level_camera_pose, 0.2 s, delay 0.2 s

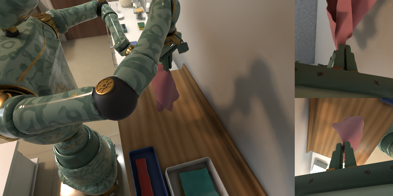R 72 407 497, 14 99 7, -68 14 -72, 6. L 25 467 558, 70 6 -71, 72 -1 70, 2. Base. Camera 767, -1 77 64, 100 1 0
R518602374514599507432514428006 L506617390570506429572499570002 B500500500

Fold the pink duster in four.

R518603374514599507432514428004 L502608392567514427574498568003
